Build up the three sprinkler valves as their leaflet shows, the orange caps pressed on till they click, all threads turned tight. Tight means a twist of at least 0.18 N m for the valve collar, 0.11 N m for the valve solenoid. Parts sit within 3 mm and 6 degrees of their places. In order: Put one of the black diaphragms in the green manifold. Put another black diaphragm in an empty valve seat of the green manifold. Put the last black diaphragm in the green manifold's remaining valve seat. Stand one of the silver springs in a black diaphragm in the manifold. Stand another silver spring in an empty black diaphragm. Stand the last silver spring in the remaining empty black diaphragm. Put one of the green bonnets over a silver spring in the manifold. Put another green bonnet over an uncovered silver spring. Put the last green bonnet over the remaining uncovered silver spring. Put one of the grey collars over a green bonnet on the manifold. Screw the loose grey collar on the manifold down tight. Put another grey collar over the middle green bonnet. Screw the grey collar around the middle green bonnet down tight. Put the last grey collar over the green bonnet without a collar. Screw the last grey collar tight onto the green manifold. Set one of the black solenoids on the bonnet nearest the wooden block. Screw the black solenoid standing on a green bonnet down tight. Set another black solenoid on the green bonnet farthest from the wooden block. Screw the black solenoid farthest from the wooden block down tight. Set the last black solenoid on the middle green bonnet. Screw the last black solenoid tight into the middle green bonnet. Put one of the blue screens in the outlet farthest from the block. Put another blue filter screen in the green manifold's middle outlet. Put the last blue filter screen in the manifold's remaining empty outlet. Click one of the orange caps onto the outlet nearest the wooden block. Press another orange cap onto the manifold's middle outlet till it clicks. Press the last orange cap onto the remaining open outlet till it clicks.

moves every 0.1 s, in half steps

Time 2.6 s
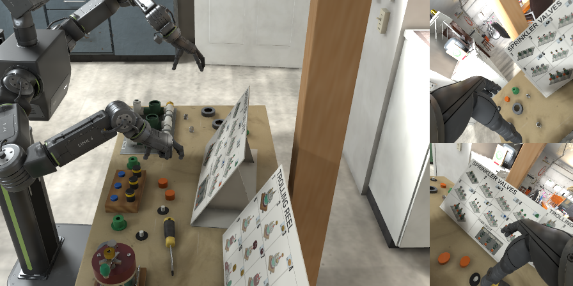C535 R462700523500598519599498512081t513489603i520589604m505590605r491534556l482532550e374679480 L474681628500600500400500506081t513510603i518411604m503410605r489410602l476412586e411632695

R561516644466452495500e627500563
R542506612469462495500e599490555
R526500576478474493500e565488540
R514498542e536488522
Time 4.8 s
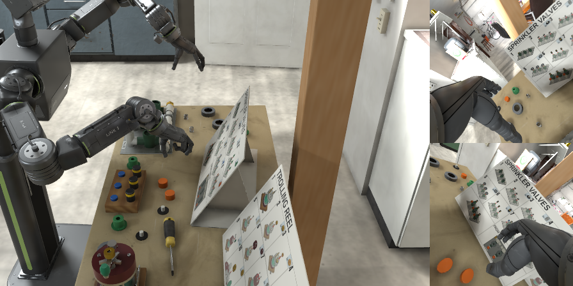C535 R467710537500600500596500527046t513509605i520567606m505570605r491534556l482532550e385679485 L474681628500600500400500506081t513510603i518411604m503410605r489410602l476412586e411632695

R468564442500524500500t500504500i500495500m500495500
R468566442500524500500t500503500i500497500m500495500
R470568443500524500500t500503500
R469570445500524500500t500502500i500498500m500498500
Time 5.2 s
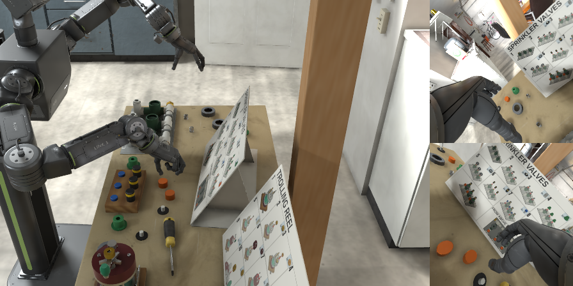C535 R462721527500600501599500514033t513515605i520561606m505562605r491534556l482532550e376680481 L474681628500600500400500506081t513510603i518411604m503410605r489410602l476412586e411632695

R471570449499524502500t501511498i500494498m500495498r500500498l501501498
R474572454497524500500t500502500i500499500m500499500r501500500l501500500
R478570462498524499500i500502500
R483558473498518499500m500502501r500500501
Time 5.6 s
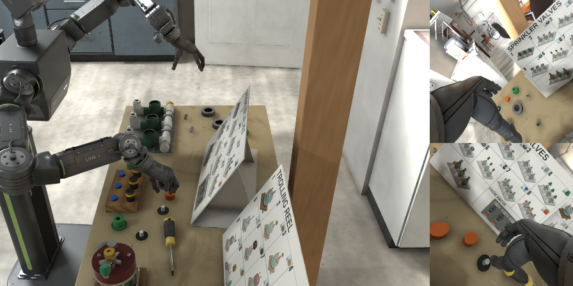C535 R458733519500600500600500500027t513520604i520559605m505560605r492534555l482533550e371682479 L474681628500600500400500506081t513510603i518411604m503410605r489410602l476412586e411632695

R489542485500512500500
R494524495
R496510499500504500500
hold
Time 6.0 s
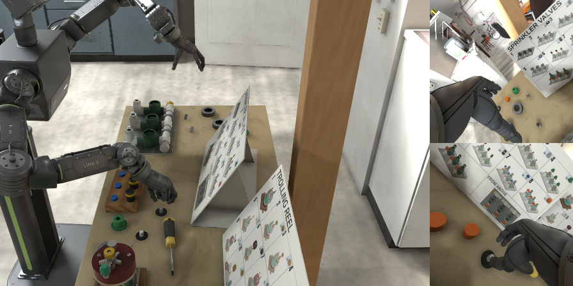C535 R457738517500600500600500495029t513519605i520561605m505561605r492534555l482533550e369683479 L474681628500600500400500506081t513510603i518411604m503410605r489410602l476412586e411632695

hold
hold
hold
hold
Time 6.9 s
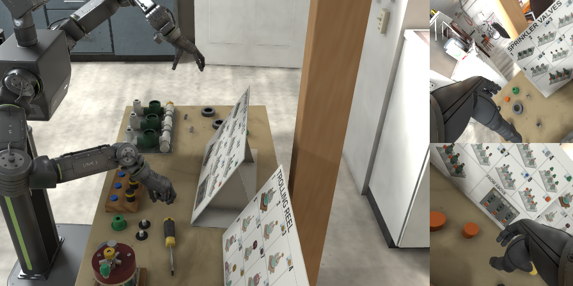C535 R456738516500600500600500492029t513519605i520561605m505561605r492534555l482533550e368683479 L474681628500600500400500506081t513510603i518411604m503410605r489410602l476412586e411632695

R454484444500534500500
R442486433500542500500
R442494430500544500500
R453506446497536500500
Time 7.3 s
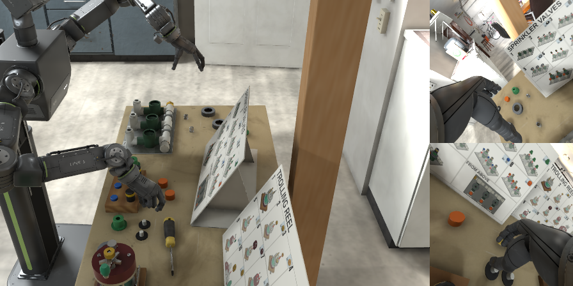C535 R449736506500600501596500472029t513519605i520561605m505561605r492534555l482533550e361678476 L474681628500600500400500506081t513510603i518411604m503410605r489410602l476412586e411632695

R469514465499526502500
R483514483499516502500
hold
hold
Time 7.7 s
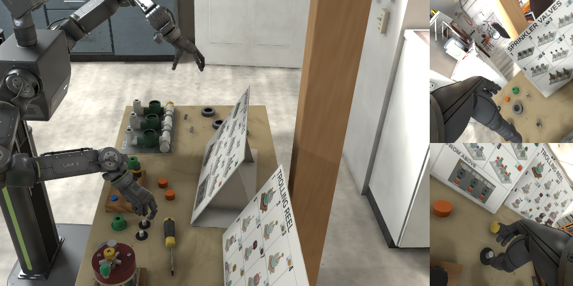C535 R445738502500600500592500461029t513519605i520561605m505561605r492534555l482533550e358676476 L474681628500600500400500506081t513510603i518411604m503410605r489410602l476412586e411632695

hold
hold
R499512502t500504500i500497500m500497500
R499526502t500506500i500495500m500495500
R499536502t500506500m500495500
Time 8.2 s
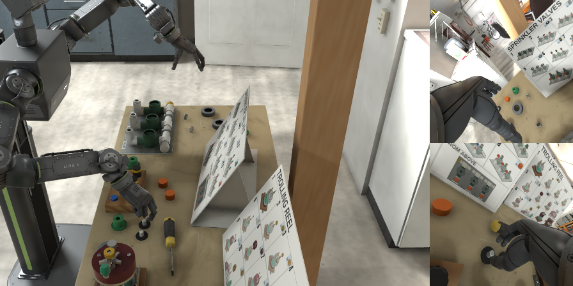C535 R445740502500600500592500461024t513521605i520558605m505558605r492534555l482533550e358677476 L474681628500600500400500506081t513510603i518411604m503410605r489410602l476412586e411632695

R499538502t500505500i500495500m500495500
R499528502t500504500i500495500m500495500
R499516502t500504500i500495500m500495500
Rt500505500i500495500m500495500
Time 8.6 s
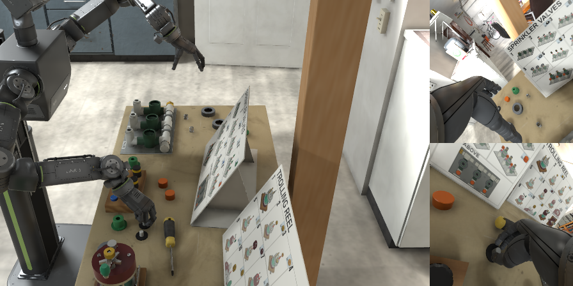C535 R445745502500600500592500461012t513527605i520552605m505552605r492534555l482533550e359679476 L474681628500600500400500506081t513510603i518411604m503410605r489410602l476412586e411632695

Rt500505500i500495500m500495500
Rt500505500i500495500m500495500
Rt499500500i500495500m500499500
Rt500503499i500498500m500498499
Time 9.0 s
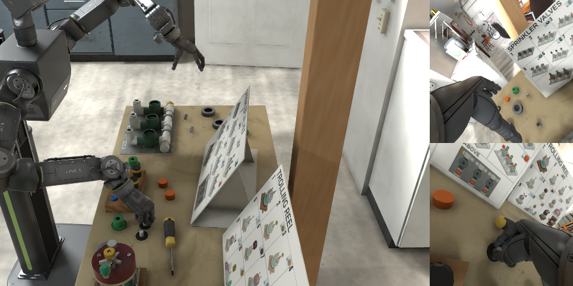C535 R445745502500600500592500461006t513529605i520547606m505549606r492534555l482533550e359679476 L474681628500600500400500506081t513510603i518411604m503410605r489410602l476412586e411632695

Rt500508497i499498499m500496498r500500499l500500499
Rt501513496i499497498m500494497r500500497l500500498
Rt501515495i499495498m500493497
Rl501500498
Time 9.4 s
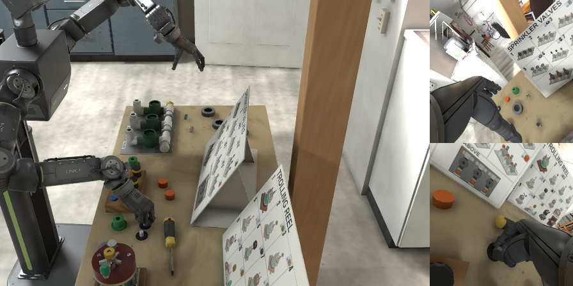C535 R445746501500600500592500461004t513531605i520547605m506549606r492534553l482533548e359679476 L474681628500600500400500506081t513510603i518411604m503410605r489410602l476412586e411632695

Rt501513496i499495498r500500498l501500498
R499496502r500500498
R499484502500498500500r500500498l500500498
R498468506500494500500
R496440519500490500500m499492496r500500498l500500498
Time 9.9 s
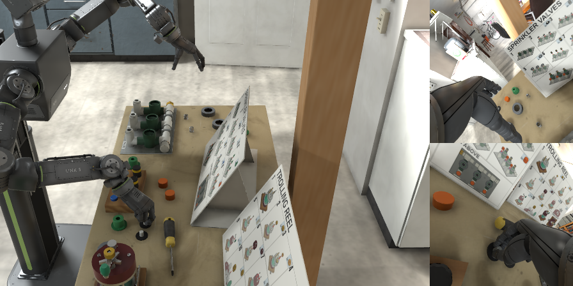C535 R445744502500600500592500462004t514531605i520547605m506549606r492534551l482533546e359678476 L474681628500600500400500506081t513510603i518411604m503410605r489410602l476412586e411632695

R495418541500484500500
R493412574500480500500
R492420603500476500500r500501498l500501499
R491434625500474500500e543514509
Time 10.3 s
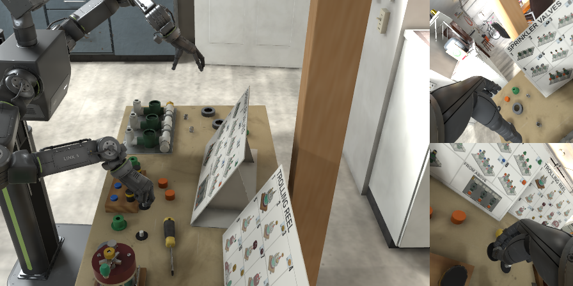C535 R444731511500600500596500471004t514531605i520547605m505548606r492534549l482533544e359676476 L474681628500600500400500506081t513510603i518411604m503410605r489410602l476412586e411632695

R491446635500474500500e559520514
R490458642500474500500
R490466646500474500500
R488474648500474500500e599522538
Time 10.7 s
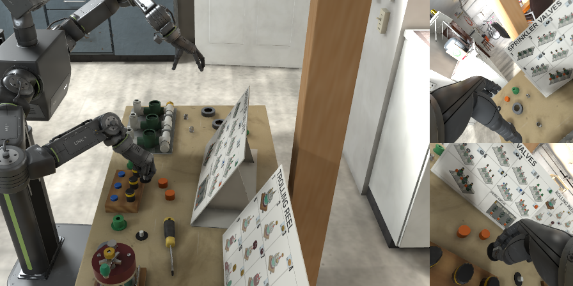C535 R443724533500600500599500484004t514531605i520547605m505548606r492534548l482534544e370680479 L474681628500600500400500506081t513510603i518411604m503410605r489410602l476412586e411632695

R487478649500474500500e610494543
R487482649500474500500e620466553
R488486648500474500500e623452563
R488490648500474500500t500513495r499501499l500501499e623444575
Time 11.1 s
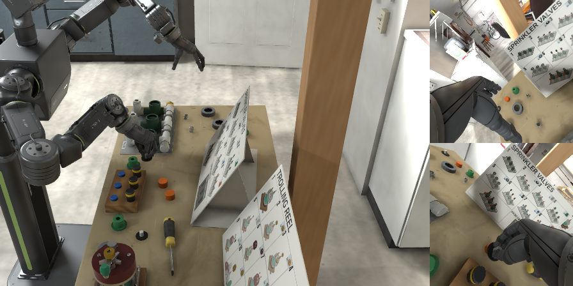C535 R442721556500600500600500499004t514531605i520547605m505548606r492534548l482534544e388678487 L474681628500600500400500506081t513510603i518411604m503410605r489410602l476412586e411632695

R488492645500474500500e618440586
R488494645500474500500e614430598
R487496647502474501500e605424614
R488500648502474501500e595418627
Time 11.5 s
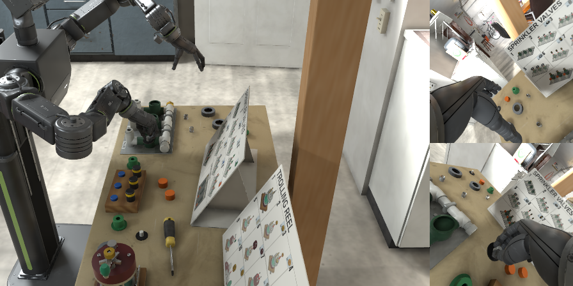C535 R440720580500600500599500513003t514531605i520547605m505548606r491535547l482535543e407668502 L474681628500600500400500506081t513510603i518411604m503410605r489410602l476412586e411632695

R488502648500474500500e583416640
R488506645501474498500e567416648
R488508645501474498500e553432648
R488512645501474498500e542464642
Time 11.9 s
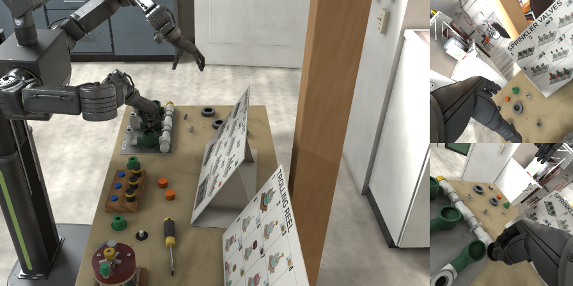C535 R439722603500600499596500527003t514531605i520547605m505548606r491535547l482535543e419655525 L474681628500600500400500506081t513510603i518411604m503410605r489410602l476412586e411632695

R488516645502474501500e533496634
R487522639502476501500e526520623
R488528628503478500500e518534610
R491530597503482500500e512544578
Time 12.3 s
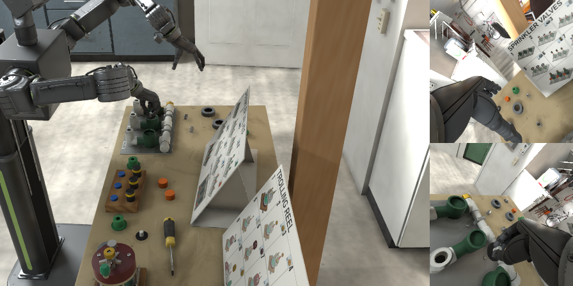C535 R437725626500600498592501539003t514531605i520547605m505548606r491535547l482535543e424655546 L474681629500600500400500506081t513510603i518411604m503410605r489410602l476412586e411632695

R493530564503486500500e508546550
R495520534
hold
hold
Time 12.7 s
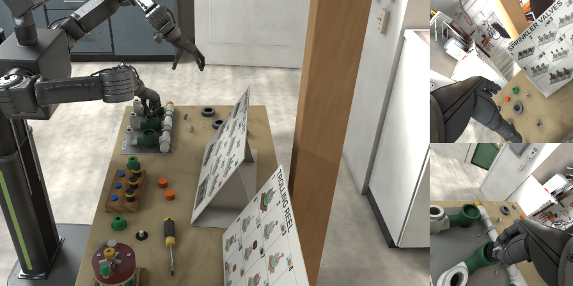C535 R437729634500600499589501545003t514531605i520547605m505548606r491535547l482535543e425660552 L474681629500600500400500506081t513510603i518411604m503410605r489410602l476412586e411632695

hold
hold
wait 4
R498498496
hold
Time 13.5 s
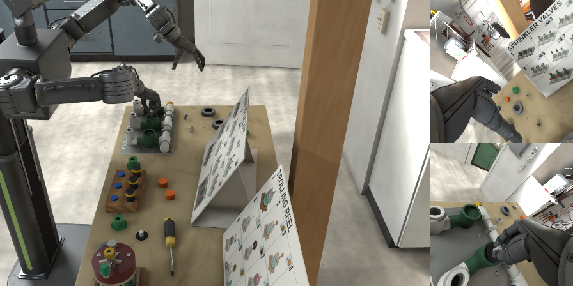C535 R437729634500600500589500545003t514531605i520547605m505548606r491535547l482535543e425660552 L474681629500600500400500506081t513510603i518411604m503410605r489410602l476412586e411632695

Rt499512496r500501500
hold
hold
R498500499
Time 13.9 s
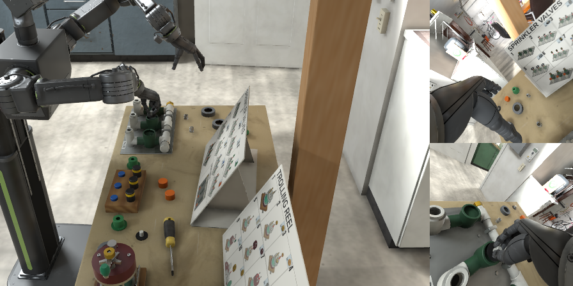C535 R437729634500600500589500545004t513531605i520546605m505548606r491536547l482535543e425660552 L474681629500600500400500506081t513510603i518411604m503410605r489410602l476412586e411632695

R500502497
R498506499
R498510499
R497512498
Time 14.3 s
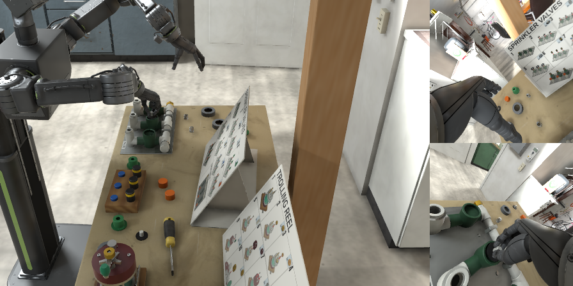C535 R437730634500600499589500545004t513531605i520546605m505548606r491536547l482535543e425661552 L474681629500600500400500506081t513510603i518411604m503410605r489410602l476412586e411632695

R497514498
R498514499
R498514499
R498512499
